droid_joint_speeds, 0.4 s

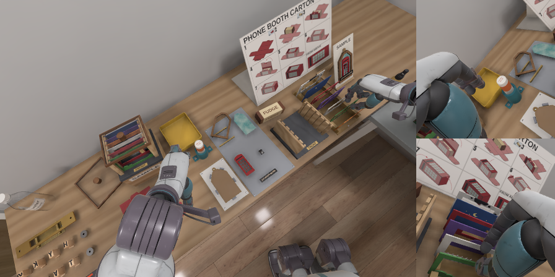R joints 115 60 -72 130 55 -74 58, 687 -155 116, 11 5 -99, 96 24 12, 1, tips 21 42 153, 24 73 155, 8 55 93. L joints 21 71 58 135 84 -101 29, 469 475 240, 0 0 -100, -100 0 0, 119, tips 21 14 152, 30 -130 154, 6 -130 154. Torso joints 281. Base. Camera 346 375 790, 39 4 -92, -13 -99 -10

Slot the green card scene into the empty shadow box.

[-0.11, 0.02, -0.03, 0.01, -0.12, 0.07, 0.02, 0.99, 0.000, 0.000, 0.000, 0.000, 0.000, 0.000, 0.000, 0.000, 0.000, 0.00, 0.00, 0.00, 0.00, 0.00, 0.00, 0.00, 0.00, 0.000, 0.000, 0.000, 0.000, 0.000, 0.000, 0.000, 0.000, 0.000, 0.000, 0.000, 0.000, 0.000]
